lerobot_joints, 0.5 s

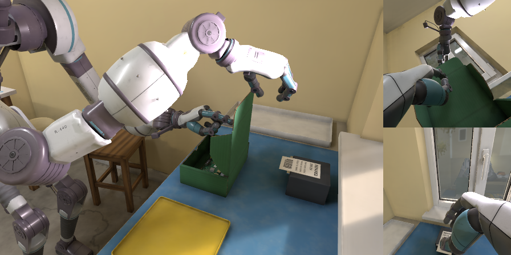R joints 93 6 -42 82 34 -70 60, 913 190 315, 12 58 -81, 99 0 14, 34, tips 19 29 154, 30 84 154, 5 84 155. L joints 32 24 -12 116 -36 -18 57, 778 213 131, 90 -8 -43, -42 5 -90, 0, tips 45 -96 117, 40 -136 149, 7 -50 80. Torso joints 393. Base. Camera 1018 -507 554, -39 80 -46, 90 44 1
{"right_j1.pos": 93.4, "right_j2.pos": 5.8, "right_j3.pos": -42.5, "right_j4.pos": 82.3, "right_j5.pos": 34.0, "right_j6.pos": -70.2, "right_j7.pos": 59.6, "right_grip.pos": 29, "right_thumb_x.pos": 18.7, "right_thumb_y.pos": 29.1, "right_thumb_z.pos": 153.8, "right_index_x.pos": 30.0, "right_index_y.pos": 84.3, "right_index_z.pos": 154.4, "right_middle_x.pos": 5.5, "right_middle_y.pos": 83.8, "right_middle_z.pos": 154.7, "left_j1.pos": 32.5, "left_j2.pos": 23.7, "left_j3.pos": -11.6, "left_j4.pos": 116.0, "left_j5.pos": -36.3, "left_j6.pos": -18.1, "left_j7.pos": 56.5, "left_grip.pos": 0, "left_thumb_x.pos": 44.6, "left_thumb_y.pos": -95.6, "left_thumb_z.pos": 117.3, "left_index_x.pos": 40.3, "left_index_y.pos": -135.7, "left_index_z.pos": 149.4, "left_middle_x.pos": 7.4, "left_middle_y.pos": -50.3, "left_middle_z.pos": 80.1, "t1.pos": 393.4, "forward.pos": 0.0, "left.pos": 0.0, "turn_left.pos": 0.0}

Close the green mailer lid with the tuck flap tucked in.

{"right_j1.pos": 92.2, "right_j2.pos": 6.8, "right_j3.pos": -43.6, "right_j4.pos": 84.2, "right_j5.pos": 33.4, "right_j6.pos": -69.7, "right_j7.pos": 60.9, "right_grip.pos": 27, "right_thumb_x.pos": 20.8, "right_thumb_y.pos": 31.2, "right_thumb_z.pos": 153.2, "right_index_x.pos": 30.1, "right_index_y.pos": 84.3, "right_index_z.pos": 154.4, "right_middle_x.pos": 5.5, "right_middle_y.pos": 83.2, "right_middle_z.pos": 154.4, "left_j1.pos": 32.5, "left_j2.pos": 23.7, "left_j3.pos": -11.6, "left_j4.pos": 116.0, "left_j5.pos": -36.3, "left_j6.pos": -18.1, "left_j7.pos": 56.5, "left_grip.pos": 0, "left_thumb_x.pos": 45.2, "left_thumb_y.pos": -96.5, "left_thumb_z.pos": 117.2, "left_index_x.pos": 40.4, "left_index_y.pos": -135.8, "left_index_z.pos": 149.3, "left_middle_x.pos": 7.4, "left_middle_y.pos": -50.3, "left_middle_z.pos": 80.0, "t1.pos": 392.8, "forward.pos": 0.0, "left.pos": 0.1, "turn_left.pos": 0.0}
